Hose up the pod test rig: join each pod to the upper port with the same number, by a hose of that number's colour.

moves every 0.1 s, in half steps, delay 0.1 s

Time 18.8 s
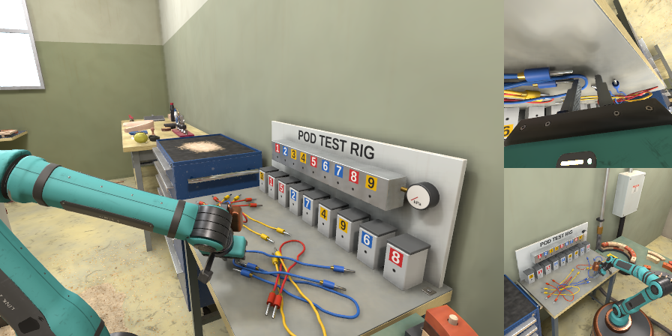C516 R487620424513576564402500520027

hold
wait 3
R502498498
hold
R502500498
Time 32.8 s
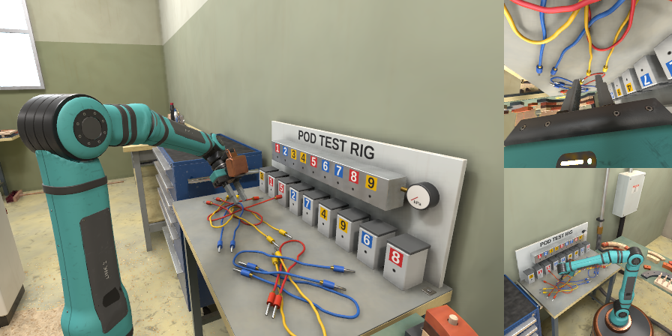C516 R492599475545573449575500566027

R460492444502550501500
R459492444502550501500
R458492442502548501500
R458494438499548502500
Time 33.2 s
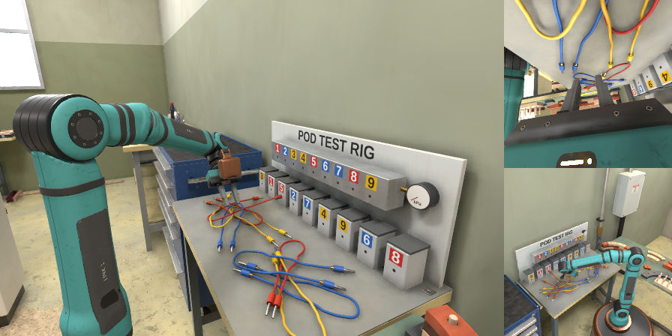C516 R485598466529574440591499542027

R459494437499548502500
R463502434499548502500
R471510438502546501500
R481510453500532500500
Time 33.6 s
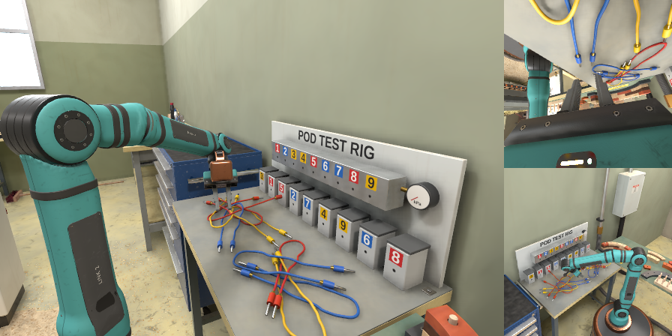C516 R478598456511575434599500516027

R491506477500518500500
R497500492
hold
hold
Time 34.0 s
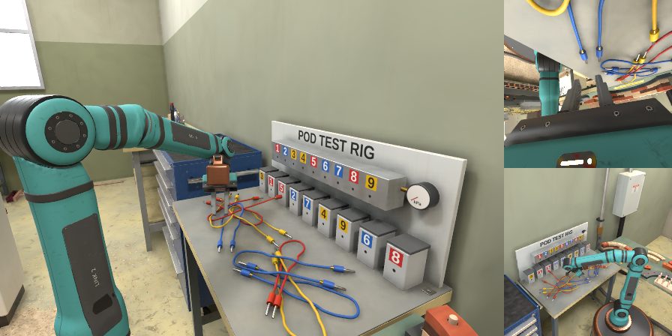C516 R477600452503575434600500505027

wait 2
R497526472
R496554450502500500500
R495578442
R496582456
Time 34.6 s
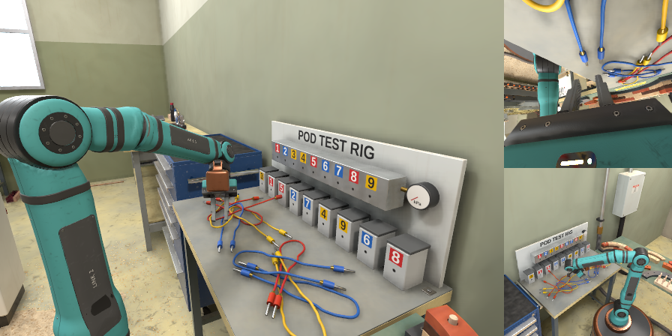C516 R477605447503575434600500505027

R497576474
R499564488
R498548494
R498534498
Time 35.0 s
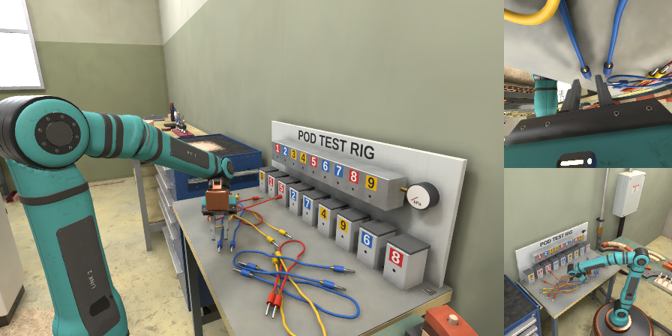C516 R476617443503575434600500505027

R498520498
hold
hold
R500498498502500500473
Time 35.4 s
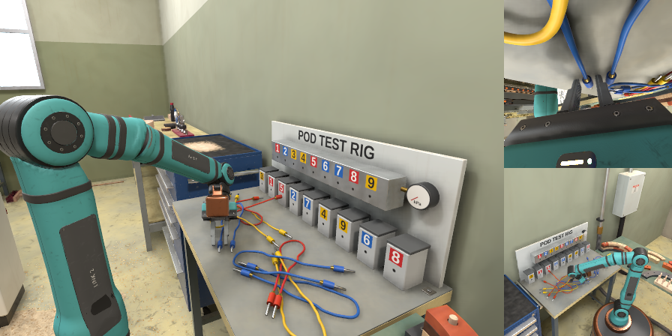C516 R476621443503575434600500505028

hold
hold
hold
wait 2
R504474500500496500500
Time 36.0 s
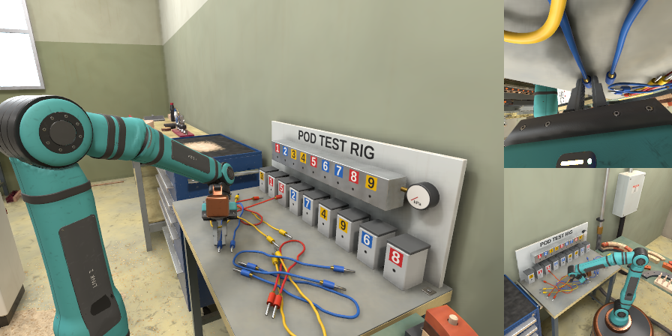C516 R476621443503576435600500505014

R512450503500490500500
R520432505500476500500
R528432508500464500500
R533436511500454500500
